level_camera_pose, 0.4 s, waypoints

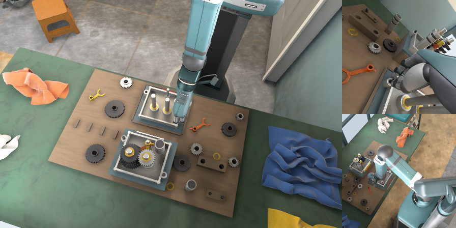R 61 779 332, 0 100 0, -38 0 -92, 0, tips 15 39 124, 24 54 125, 6 54 125. Base. Camera 858, 3 92 40, 100 -3 0
R515695333500600500462500408000t500500500i500500500m500500500 B500500500

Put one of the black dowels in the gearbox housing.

R515696333500600500461500408000t500506499i499497499m500497499
